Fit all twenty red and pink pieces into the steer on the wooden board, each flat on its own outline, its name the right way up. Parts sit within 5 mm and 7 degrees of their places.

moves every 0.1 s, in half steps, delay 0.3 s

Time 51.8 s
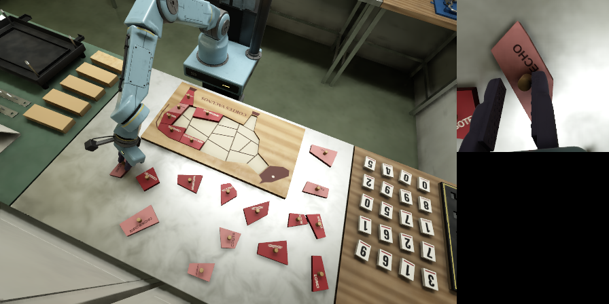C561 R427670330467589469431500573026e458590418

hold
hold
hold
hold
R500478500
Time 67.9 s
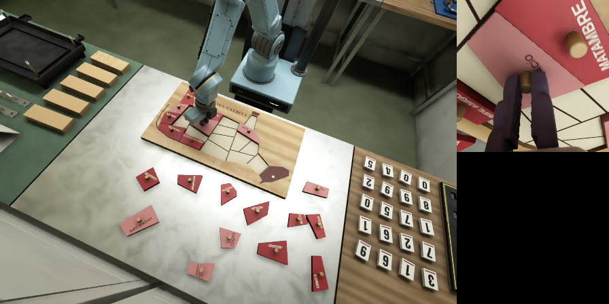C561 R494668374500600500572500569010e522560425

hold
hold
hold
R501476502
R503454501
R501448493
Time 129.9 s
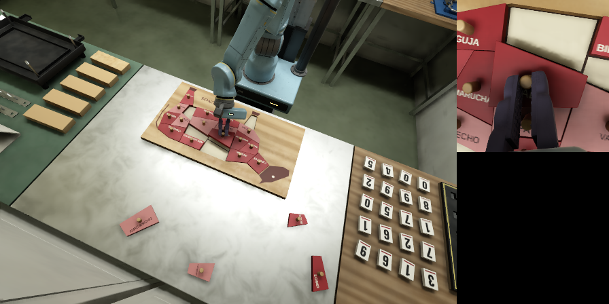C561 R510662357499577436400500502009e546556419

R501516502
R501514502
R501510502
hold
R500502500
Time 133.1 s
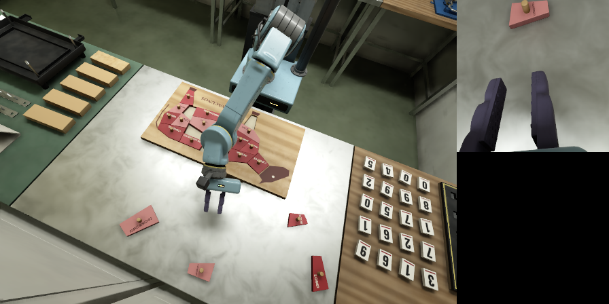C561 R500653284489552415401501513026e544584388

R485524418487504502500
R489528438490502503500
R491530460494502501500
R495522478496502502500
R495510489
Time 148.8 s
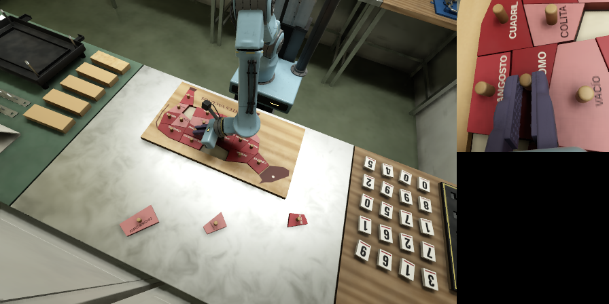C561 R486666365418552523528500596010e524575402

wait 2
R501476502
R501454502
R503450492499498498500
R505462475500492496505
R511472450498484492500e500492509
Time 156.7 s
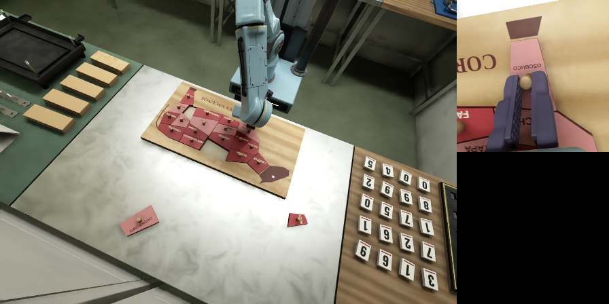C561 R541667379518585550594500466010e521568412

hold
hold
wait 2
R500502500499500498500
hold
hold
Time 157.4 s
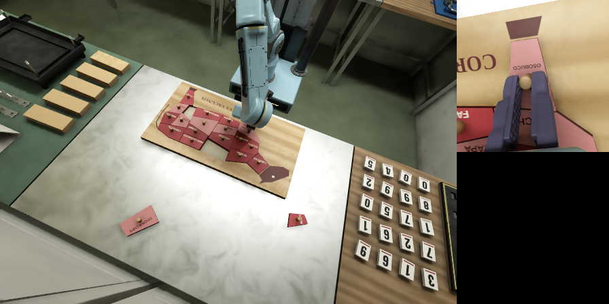C561 R541667379517585550594501466013e521568412

hold
hold
R502476499
R504454496
R508450489498508501500
R510458475498518501506
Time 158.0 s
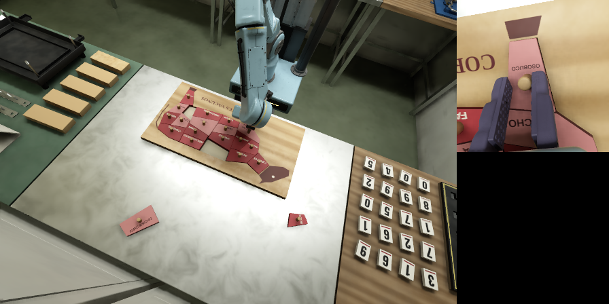C561 R541667379518585550594500466020e521569412

R516472452496532502500
R525486429495548503500
R534490402494568505500
R539488382493582508500
R542490369493590508500
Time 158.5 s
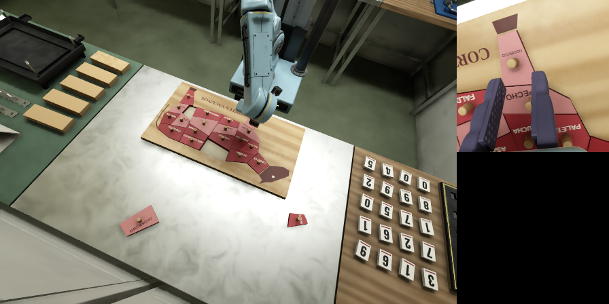C561 R544656371526586543586500449026e524565415

R540494370493590508500e528520461
R539498368496590511500e537522457
R537502369498590510500e553524453
R535506375499588512500e562530451
R533508378501586511500
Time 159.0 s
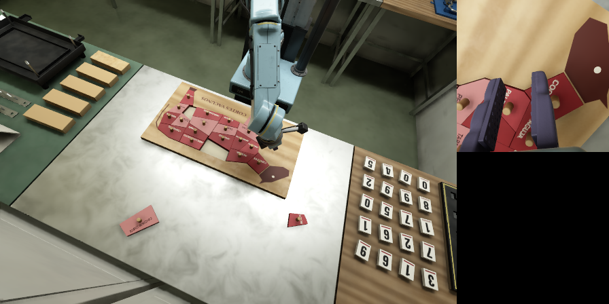C561 R555653338540591511524501403026e530569406

R534514380503584510500
R533520378504586512500
R529526393504576509500
R523530412504564507500
R515534436503546505500
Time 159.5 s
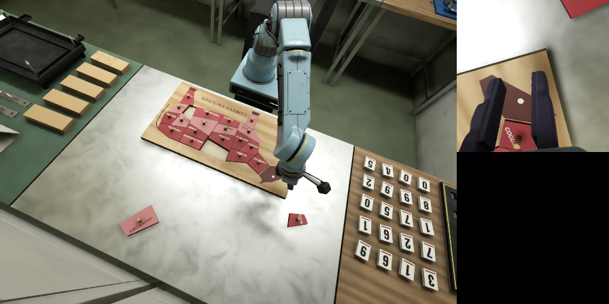C561 R564656304527595484446502416026e548580391

R512534461502528504500
R504522480499514503500
R500510491498506501500
hold
hold
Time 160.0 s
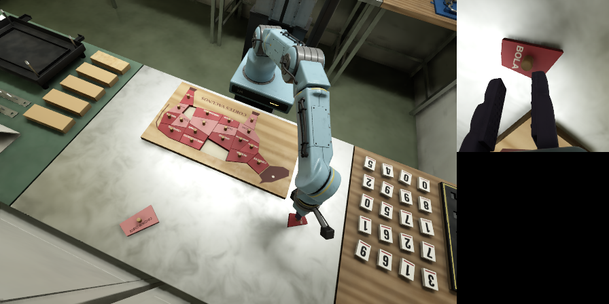C561 R569663286513597479414501448026e562600378

hold
R501510502
R501520502
R502526499
R504526498
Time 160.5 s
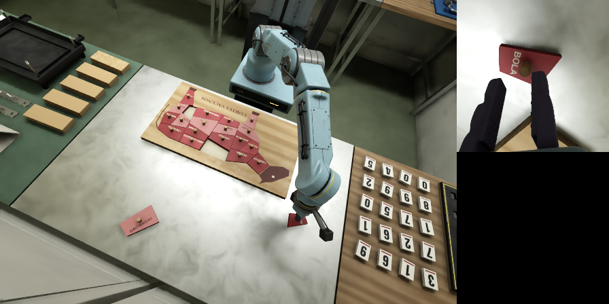C561 R569664285513597478414500450026e563602377

R504520500
R503510501500500500474
R503504501
hold
R500500500
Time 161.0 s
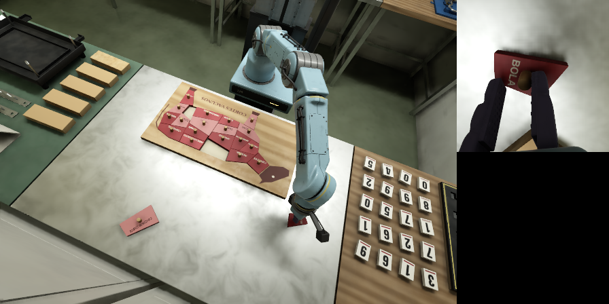C561 R570670285513597478414500450026e563604376

hold
hold
hold
hold
R500476500
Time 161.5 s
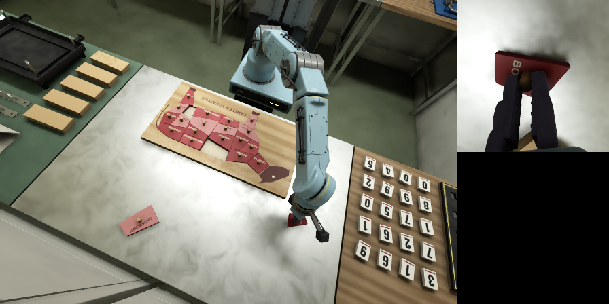C561 R570670285513597478414500450010e563604376

R498454501
R493442508500496500500
R484450517500494500500
R469458536500490500500
R452468556500482500500
R432478574500476500500
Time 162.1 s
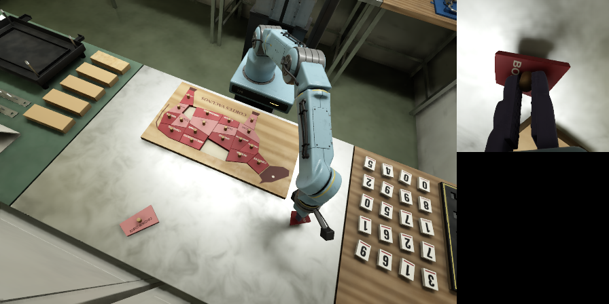C561 R570662286513597478414500449010e563600378

R421486587502474499500e435424557
R415490594502472499500
R415490594500470500500
R416492596501468502500
R414494595503470501500
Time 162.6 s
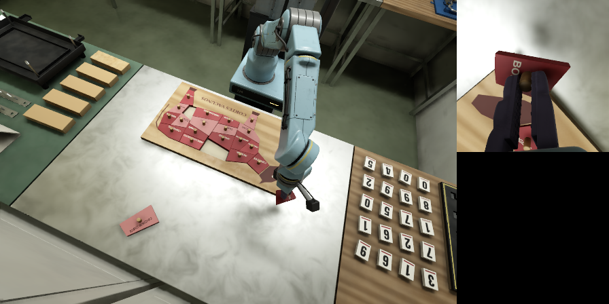C561 R555654302517596480425500434010e552581390

R414496595502470499500
R414498595502470499500
R415500594502470499500
R414502592500470500500
R412502596500470500500
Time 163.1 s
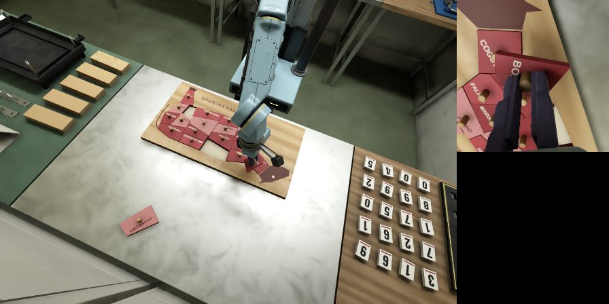C561 R531653329522597486447500415010e536567407

R412504596503470501500e453488553
R415508594503472501500
R413508593500472500500
R413508593500470500500
R416510591503470501500
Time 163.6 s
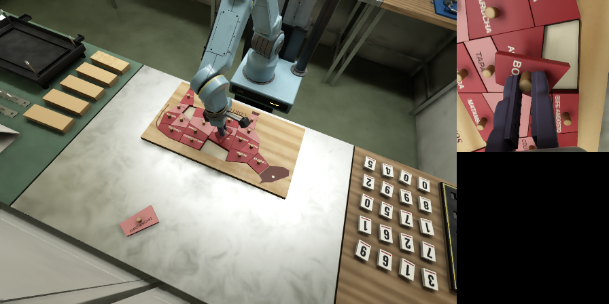C561 R508653355525597493473500404010e523561422

R427510582503474501500
R442510563500480500500
R461516542500488500500
R475524526500492500500
R488530513
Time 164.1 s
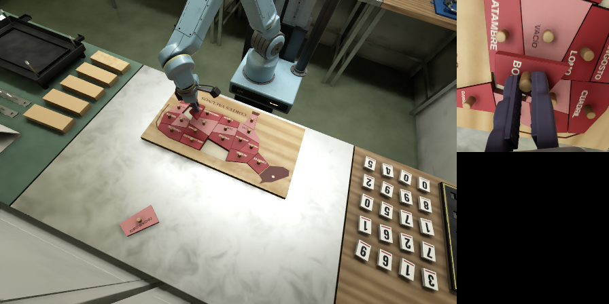C561 R485655380526597500500500400010e513560433

R497528504
R500518500
hold
R500500500
hold
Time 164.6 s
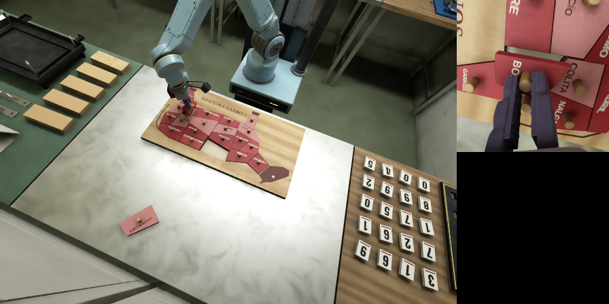C561 R479662387526597502507500400010e508563434

hold
R499506498
R498510496
R499514498
R500514500
R502516499
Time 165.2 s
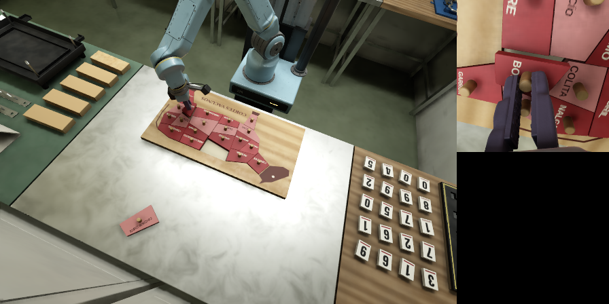C561 R479664387526597502507500400010e507563434

R502514499
R500510500
R498506501
hold
hold
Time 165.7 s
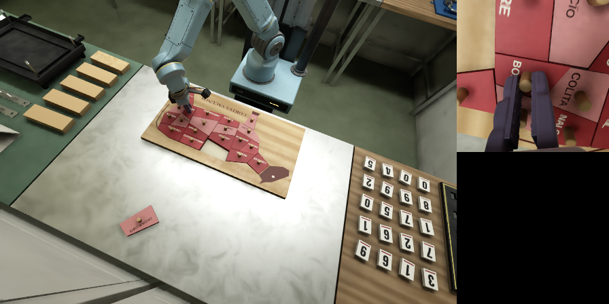C561 R479667386526597502507500400010e506565432

R500502500500500500510
hold
hold
hold
hold
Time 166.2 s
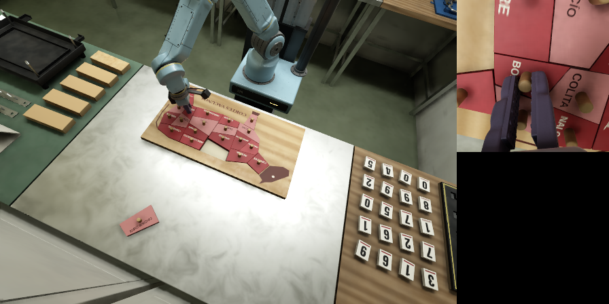C561 R479668386526596502506500400017e505565432

hold
R501476497
R500454496
R498450487500504500500
R493458477501512497505e503494505
R489472456501526493500
R483486435499538489500
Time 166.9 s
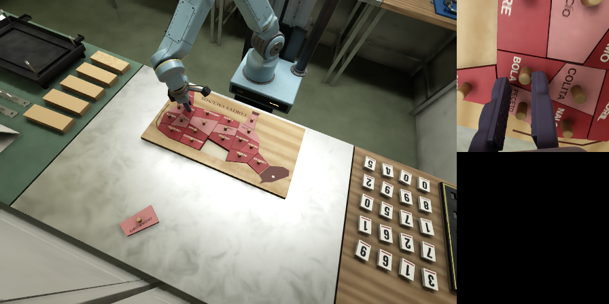C561 R479663386526597502506500400020e507563433

R476490409497550486500
R470488392494560483500
R468490384492564484500
R467492382490564485500
R466494383487564484500
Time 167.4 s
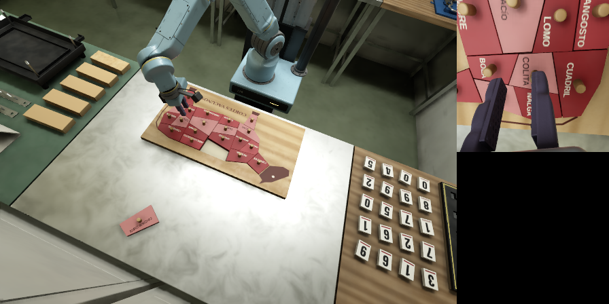C561 R475655371533594493477500403025e505568428

R464496379486566485500
R463500382486566489500
R462502380484568490500
R461504383481566494500
R459508382480566496500
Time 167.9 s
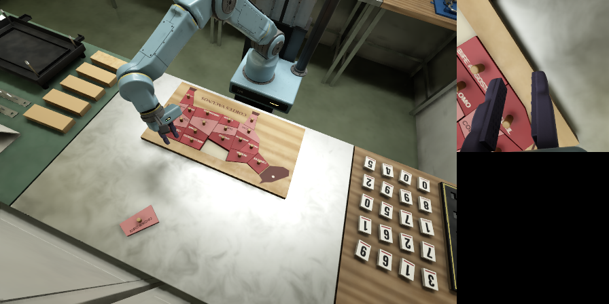C561 R466653339533587464426501433025e500581414

R459512382479566497500
R456518386479566499500
R460524404483558502500
R469528421486546503500
R480528447488532504500
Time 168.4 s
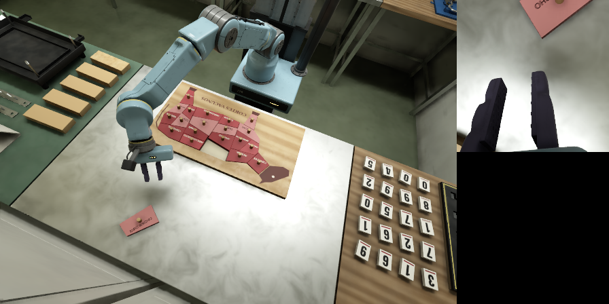C561 R456655306507577437401501489025e503596399

R486528469493520504500
R491518487
R496508496499502503500
hold
hold
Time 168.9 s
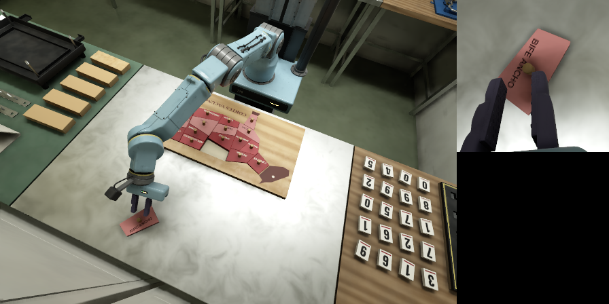C561 R449662287482570431404501527025e507614386

R499510494498502501500
R499522489
R500528487
R499524489
R501518493
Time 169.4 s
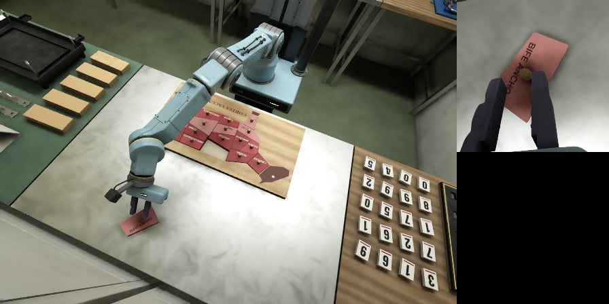C561 R448663286480569431404500528025e508616386

R501512497500500500474
R502506499
hold
hold
hold
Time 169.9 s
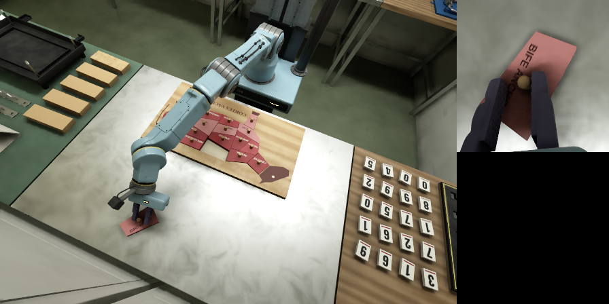C561 R448669284479569431404500528024e507623384

hold
hold
hold
R500476500
R501454502
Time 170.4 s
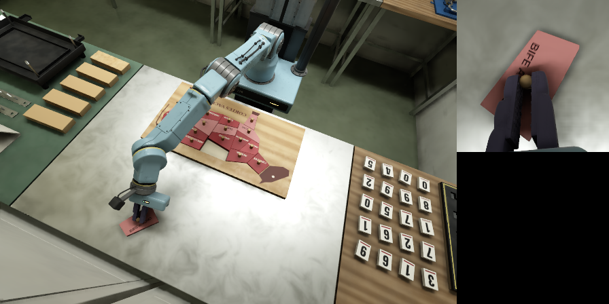C561 R449670284479569431404500528009e507623384

R508442507500492500500
R517448516500482500500
R532456533500466500500
R551462548502448499500e475418553
R563474558502436499500e463432561
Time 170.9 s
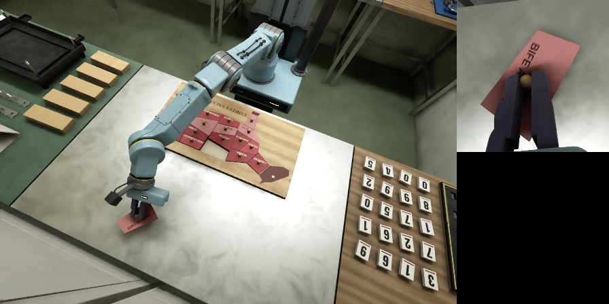C561 R450660285482569430403500524009e507618385

R571484565499428498500
R580488574499420498500
R586490587502412499500
R593496596502404499500
R593500601502400499500
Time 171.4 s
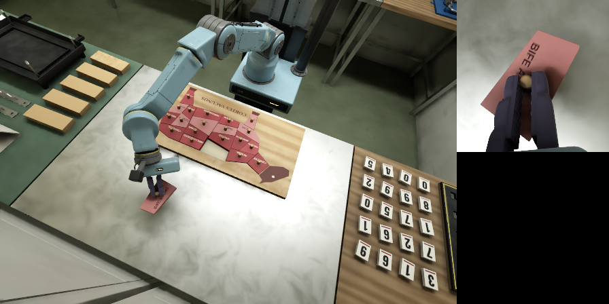C561 R465653300521569431405499470009e501599398

R590506603502400499500
R589510605502400499500
R581514598502406499500
R566516583502420499500
R551518566504436498500
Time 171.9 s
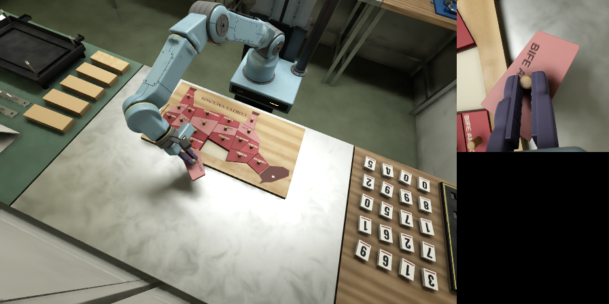C561 R490653327567570473464499407009e495594407

R531522545503458501500
R520530526503476501500
R508532512500490500500
R503528501500496500500
R500514500
